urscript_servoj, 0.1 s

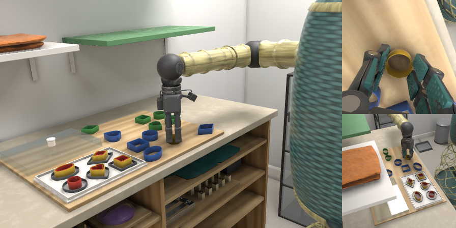R joints 81 44 96 123 -96 -93 48, 597 -100 41, 0 0 -100, -50 86 0, 41. Torso joints 564. Camera 47 834 469, 49 -82 -31, -86 -50 -4
servoj([1.4078, 0.7751, 1.6733, 2.1440, -1.6723, -1.6298, 0.8337])
rq_move(162)
set_torso([0.564])

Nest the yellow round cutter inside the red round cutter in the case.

servoj([1.4098, 0.7747, 1.6738, 2.1452, -1.6702, -1.6308, 0.8353])
rq_move(168)
